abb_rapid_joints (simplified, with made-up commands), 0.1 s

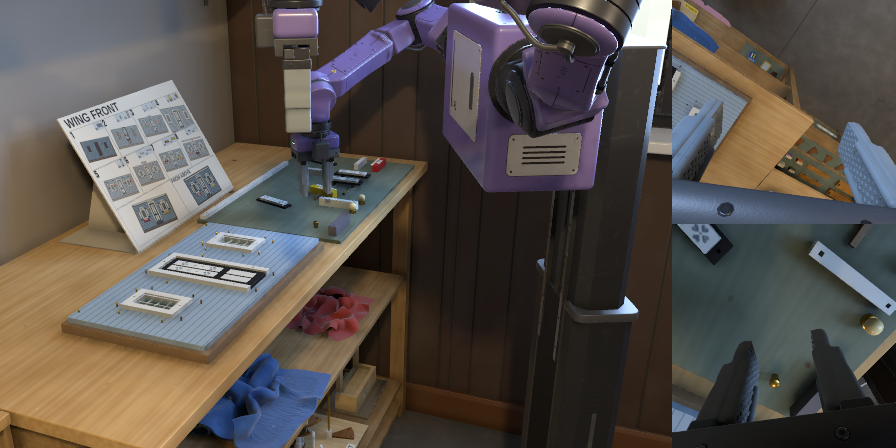R joints 129 85 28 127 54 82 91, 367 -343 74, 1 0 -100, -95 -32 -1, 44. L joints 164 62 41 114 -14 -121 81, 402 301 395, 0 0 -100, 0 100 0, 94. Torso joints 825. Base. Camera 404 1183 600, -5 -93 -37, -100 6 -1
T_ROB_R: MoveAbsJ [128.6,85.0,28.2,127.4,54.0,82.1,90.9], v10, fine, tool0;
T_ROB_R: g_MoveTo 43.9;
T_ROB_L: MoveAbsJ [164.3,62.0,40.7,113.6,-14.4,-121.2,81.4], v10, fine, tool0;
T_ROB_L: g_MoveTo 94.0;
Set_torso [825.0];
Set_base [0.0,0.0,0.0];

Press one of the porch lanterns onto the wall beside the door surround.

T_ROB_R: MoveAbsJ [129.3,96.7,28.3,132.7,43.8,91.0,96.4], v500, fine, tool0;
T_ROB_L: MoveAbsJ [164.3,62.1,40.6,113.7,-14.4,-121.2,81.4], v10, fine, tool0;
